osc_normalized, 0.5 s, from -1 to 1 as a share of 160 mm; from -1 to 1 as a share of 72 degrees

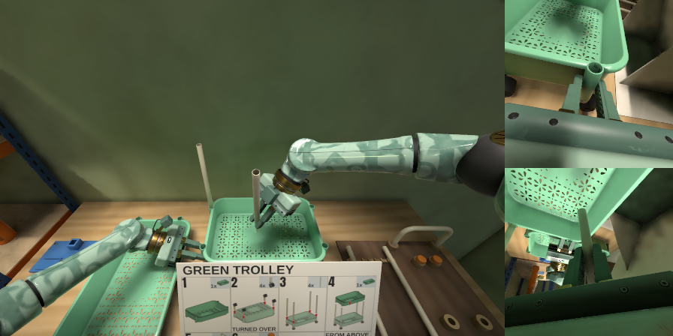R 448 -13 1030, -22 52 -83, -78 -60 -16, 14. L 438 156 884, 0 -90 -44, -100 -1 0, 21. Base. Head 0 38. Camera 130 0 1456, 79 0 -61, 0 -100 0

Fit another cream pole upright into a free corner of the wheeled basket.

[0.044, 0.716, -0.028, 0.017, 0.117, -0.036, 1.00, 0.000, 0.000, 0.000, 0.000, 0.000, 0.000, 1.00, 0.000, 0.000, 0.000, 0.000, 0.000]
